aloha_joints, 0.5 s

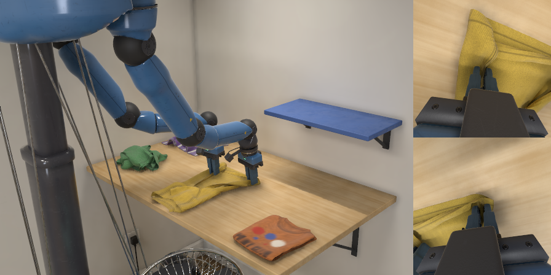R joints -8 27 55 -1 -74 16, 612 -143 16, 14 0 -99, -14 -99 -2, 11. L joints -22 25 60 -2 -79 31, 563 24 20, 10 -1 -99, 14 -99 2, 11. Torso joints 719. Base. Camera -616 -1298 815, 61 71 -34, 75 -66 -4
[-0.393, 0.431, 1.045, -0.036, -1.377, 0.541, 0.12, -0.144, 0.473, 0.960, -0.021, -1.298, 0.285, 0.12, 0.719, 0.000, 0.000, 0.000]

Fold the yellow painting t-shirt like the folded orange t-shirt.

[-0.392, 0.429, 1.048, -0.036, -1.379, 0.540, 0.09, -0.144, 0.470, 0.957, -0.021, -1.292, 0.285, 0.08, 0.719, 0.000, 0.000, 0.000]
